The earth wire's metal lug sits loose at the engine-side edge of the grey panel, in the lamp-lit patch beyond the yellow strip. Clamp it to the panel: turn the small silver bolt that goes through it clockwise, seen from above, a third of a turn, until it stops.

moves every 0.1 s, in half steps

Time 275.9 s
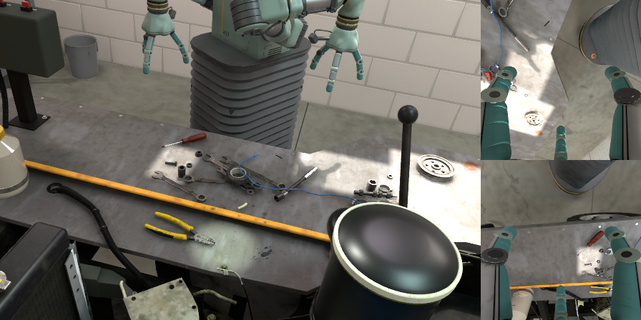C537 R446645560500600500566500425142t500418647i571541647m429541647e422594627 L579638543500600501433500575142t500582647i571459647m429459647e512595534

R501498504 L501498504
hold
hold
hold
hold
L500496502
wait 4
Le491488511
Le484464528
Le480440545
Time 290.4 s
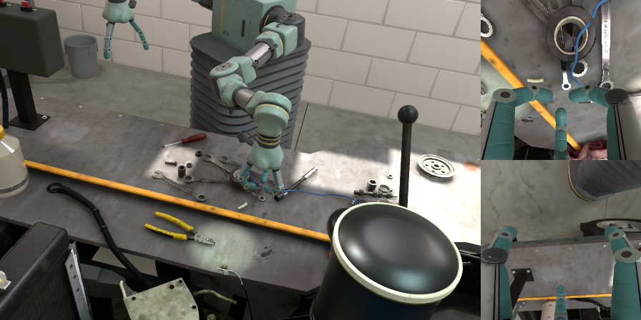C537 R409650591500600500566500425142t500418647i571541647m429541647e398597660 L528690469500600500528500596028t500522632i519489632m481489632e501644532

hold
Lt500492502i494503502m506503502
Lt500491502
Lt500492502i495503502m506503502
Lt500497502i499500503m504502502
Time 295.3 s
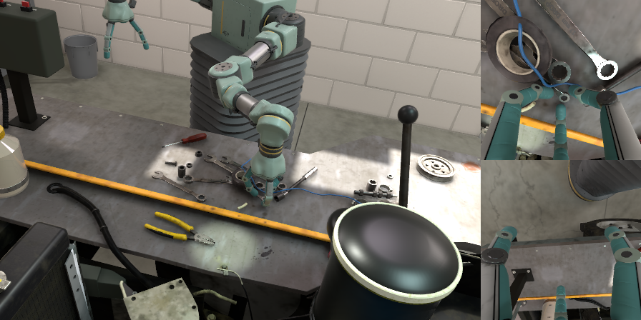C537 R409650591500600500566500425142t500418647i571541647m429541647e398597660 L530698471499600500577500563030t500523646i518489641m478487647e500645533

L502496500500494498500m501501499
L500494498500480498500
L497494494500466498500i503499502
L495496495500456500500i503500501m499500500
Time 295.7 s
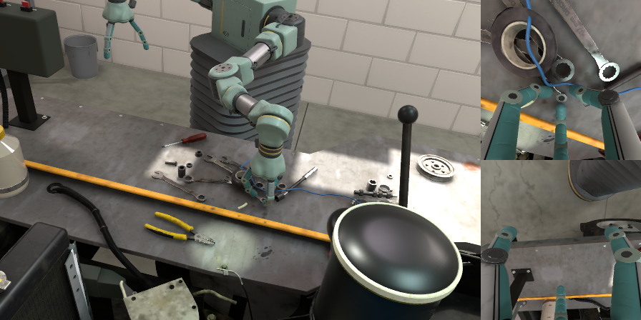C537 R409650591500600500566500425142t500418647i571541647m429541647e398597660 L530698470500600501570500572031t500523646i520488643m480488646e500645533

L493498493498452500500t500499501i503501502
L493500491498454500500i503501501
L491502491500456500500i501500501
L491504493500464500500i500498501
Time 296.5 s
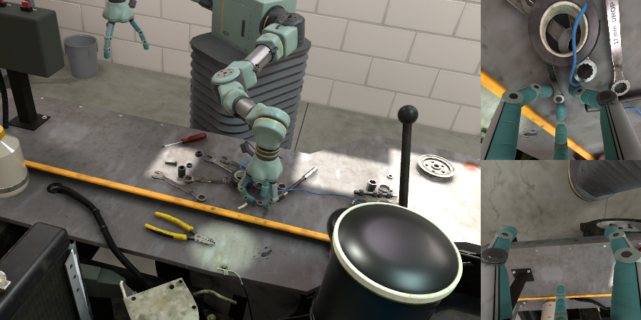C537 R409650591500600500566500425142t500418647i571541647m429541647e398597660 L528698468500600500541500591031t500522647i520487643m479488646e503648532

Li502500501
hold
Lt500501500i499502501m502500501
Lt500499500
hold
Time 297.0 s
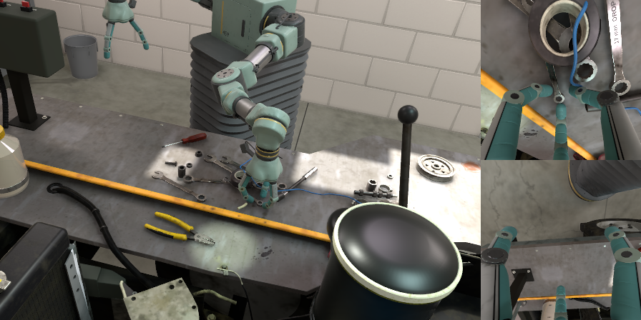C537 R409650591500600500566500425142t500418647i571541647m429541647e398597660 L528698468500600500541500591031t500523646i521488645m479489646e503649532

Li498501500m502500500
hold
Li498501500
Lm501499501
hold
hold
Li498501500
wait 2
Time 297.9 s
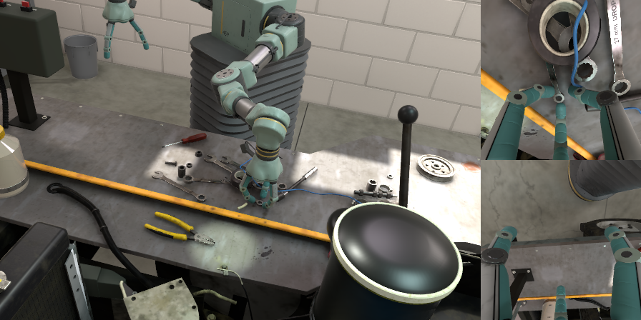C537 R409650591500600500566500425142t500418647i571541647m429541647e398597660 L528698468500600500541500591027t500522646i517490645m481489647e503649532

L498502502t500499500i498501500
L496500499
L495498493
L494498487i498501500
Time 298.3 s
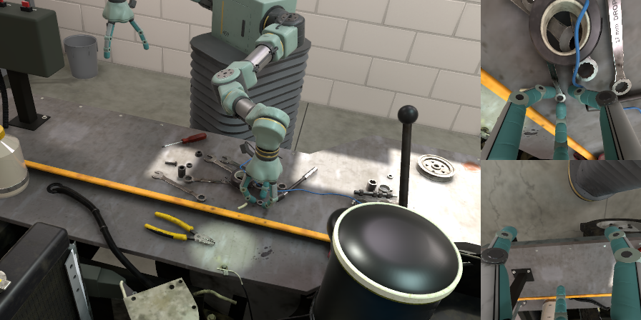C537 R409650591500600500566500425142t500418647i571541647m429541647e398597660 L528698467501600500541500591024t500521646i515491645m481489646e503649532

L493496481m499498501
L497496474m498497501
L498496472t500499500i498501500m499499501
L506498473
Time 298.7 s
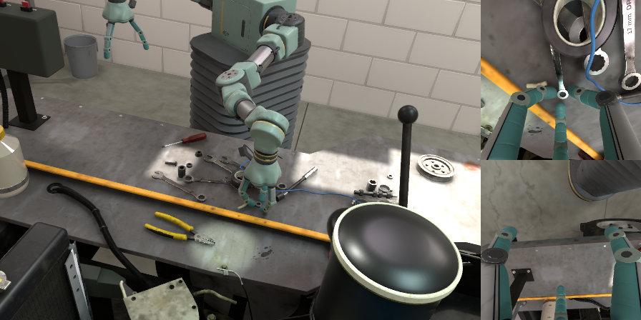C537 R409650591500600500566500425142t500418647i571541647m429541647e398597660 L527698463500600500541500591023t500521646i514492645m482489647e507648530

L511498476i498501500
hold
Li498501500m499499501
hold
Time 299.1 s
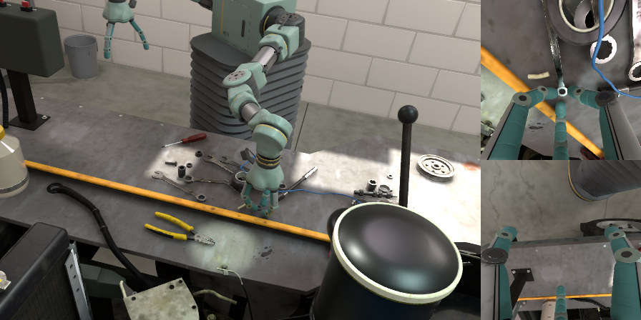C537 R409650591500600500566500425142t500418647i571541647m429541647e398597661 L529698460500600500541500591020t500520646i512493645m483490646e511647527

Li499502500m499499501
Li499502500
Lt500499500
L504496501500498500500m499499501
L510496499500494500500i499502500
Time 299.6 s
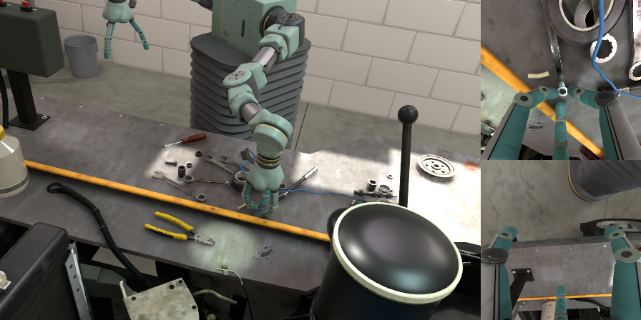C537 R409650591500600500566500425142t500418647i571541647m429541647e398597660 L529698459500600500541500591020t500520647i511493646m483490647e511647527

L518496496500488500500
L523496493500482500500i498501500
L531496490500480500500
L539496489500478500500
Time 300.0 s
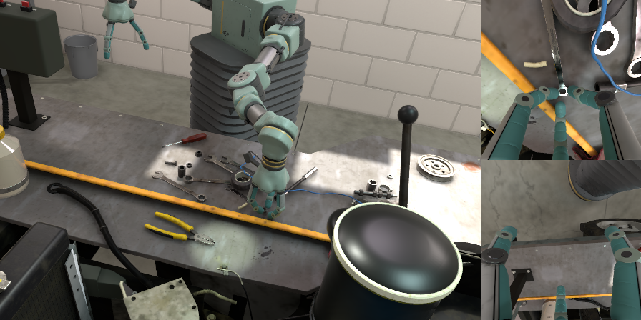C537 R409650591500600500566500425142t500418647i571541647m429541647e398597660 L532698458500600500533500594019t500521647i511494646m483489647e515646526

L545496490500478500500i498501500m501500500
L553496491498476500500
L560496494498474500500m500499500
L564496496498472500500
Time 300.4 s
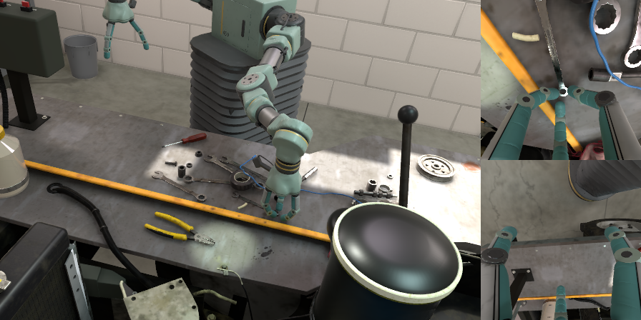C537 R409650591500600500566500425142t500418647i571541647m429541647e398597661 L541698456500600500518500598019t500521647i510494646m484489647e521646523

L568496497500474500500
L568496499500476500500
L568496499500476500500
L564498500500478500500
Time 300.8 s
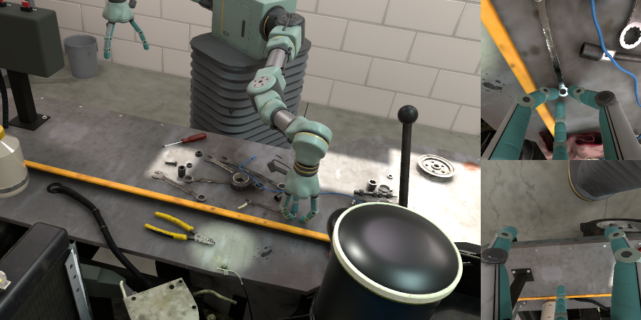C537 R409650591500600500566500425142t500418647i571541647m429541647e398597661 L553698455500600500504500600019t500521647i510494646m483488647e529646521

L557498501500480500500
L549496502500482500500
L536496501500486500500
hold
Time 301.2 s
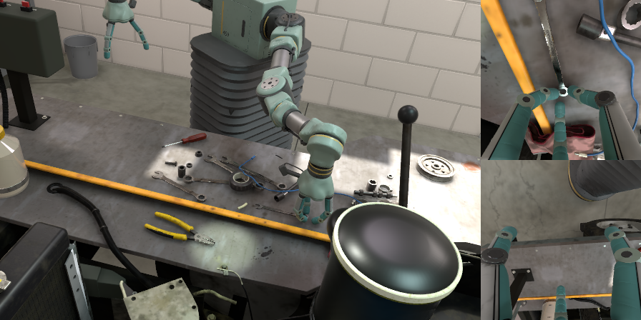C537 R409650591500600500566500425142t500418647i571541647m429541647e398597661 L560698454500600501494499600019t500521647i510494646m483489647e535646520

hold
hold
hold
Lt500523500i490506486m486494490
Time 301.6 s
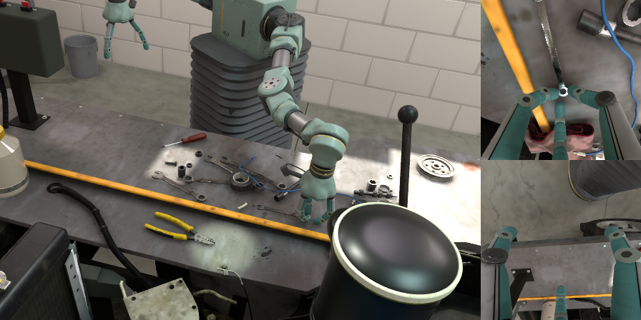C537 R409650591500600500566500425142t500418647i571541647m429541647e398597661 L561698454500600500493500600019t500521647i509494646m483488647e536646519

Lm489495486
hold
L501496504t500507499m500501493
Li500501499m506504498
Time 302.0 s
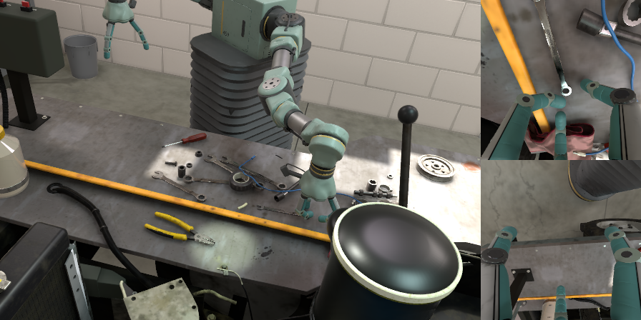C537 R409650591500600500566500425142t500418647i571541647m429541647e398597661 L561698454500600500493500600033t500543647i499500633m475485633e536646519

Lt500497498i517491499m500501499
L497490504t500493497i515492497m501501498
L493486507t500516500i517490500m503502500
L483484508498502500500t500512501
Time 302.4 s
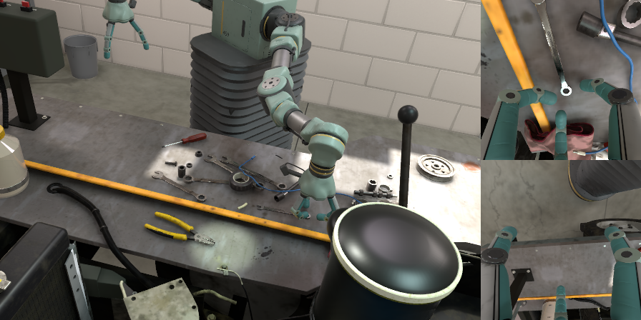C537 R409650591500600500566500425142t500418647i571541647m429541647e398597661 L560697454500600500493500600044t500548646i515491631m478488632e536645519

L475486511498506500500t500502501
L463488513500516500500t500495497m502501500
L453492514500526500500t500512501
L448496517500534500500t500508501
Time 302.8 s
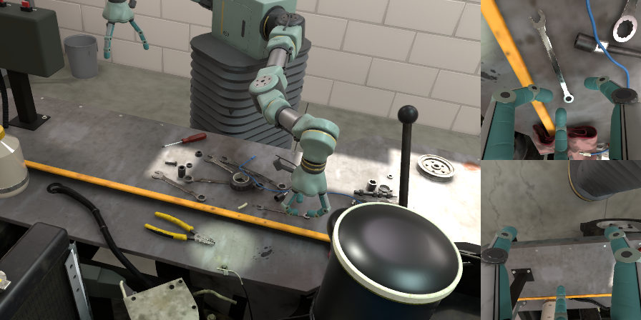C537 R409650591500600500566500425142t500418647i571541647m429541647e398597661 L555696455500600500501500600046t500549645i519489632m480489633e530645521

L446500517500536500500t500497502
L450500517500532500500t500508500
L457500514500526500500
L473500512
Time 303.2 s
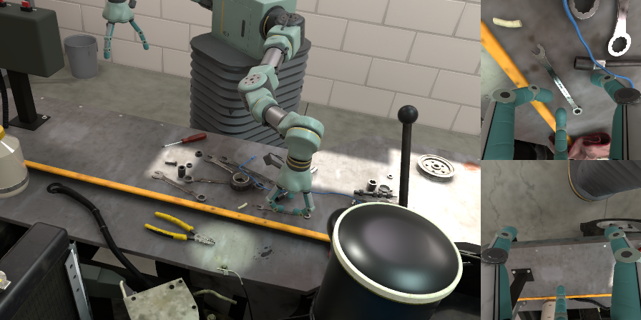C537 R409650591500600500566500425142t500418647i571541647m429541647e398597661 L546697458500600500521500598055t500562647i519489632m480489633e522646523

L487498508500508500500t500504499
hold
Lt500503500
Lt500508501i497502499m504502498
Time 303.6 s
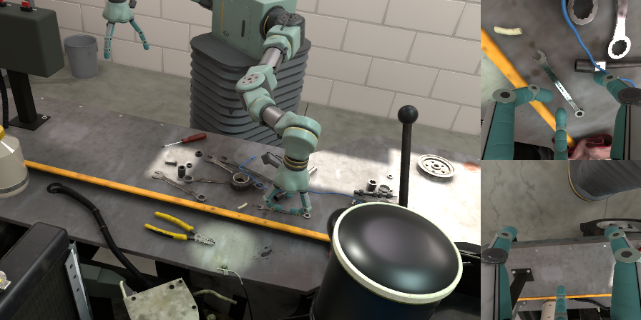C537 R409650591500600500566500425142t500418647i571541647m429541647e398597661 L545697458500600500523500597057t500566647i519489632m481489633e521646523

Lt500504502i495503498m505503497
Li495503498m506503497
Lm504502499
Lt500499500m502501500
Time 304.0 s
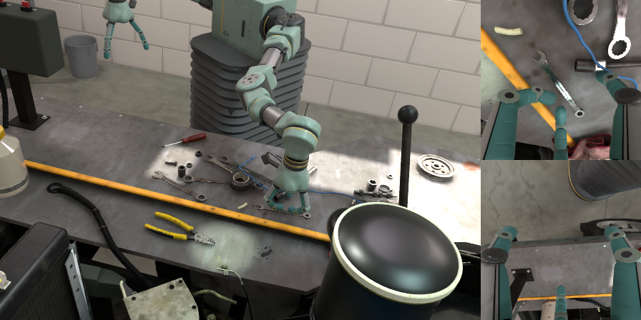C537 R409650591500600500566500425142t500418647i571541647m429541647e398597661 L545697458500600500523500597052t500569648i514492630m486492630e521646523

hold
hold
Li501500500m499500500
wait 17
L502488502
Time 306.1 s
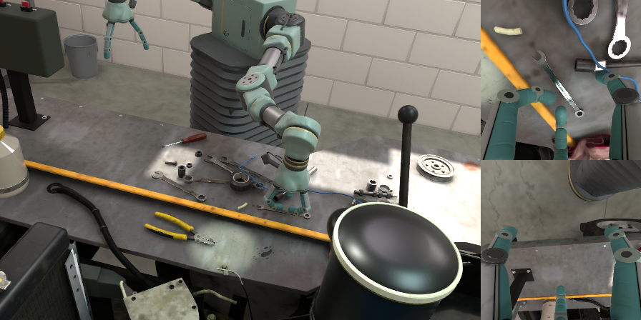C537 R409650591500600500566500425142t500418647i571541647m429541647e398597661 L545697458500600500523500597052t500568648i515492630m486492630e521646523

L506480501t500496500i497501498m503501498
L508474501t500491501i494503496m506503496
L508474503t500491501
L506480503
